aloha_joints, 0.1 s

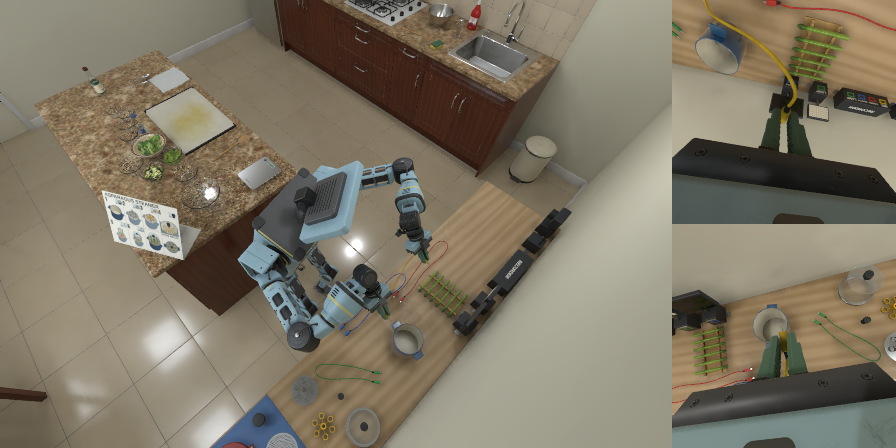R joints 116 30 -74 108 -117 106 83, 542 -140 358, 59 -15 -79, -25 -97 0, 11. L joints 127 42 -89 105 -101 77 -128, 567 161 357, 56 -14 -81, 25 97 0, 11. Torso joints 466. Base. Camera 602 -542 1643, -30 43 -85, 84 55 -2
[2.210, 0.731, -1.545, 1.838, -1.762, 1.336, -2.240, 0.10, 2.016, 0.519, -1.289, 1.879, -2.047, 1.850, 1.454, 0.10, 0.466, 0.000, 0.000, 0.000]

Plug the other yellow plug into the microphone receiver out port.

[2.211, 0.732, -1.545, 1.839, -1.762, 1.337, -2.240, 0.00, 2.016, 0.518, -1.289, 1.880, -2.046, 1.851, 1.455, 0.00, 0.466, 0.010, 0.034, 0.000]
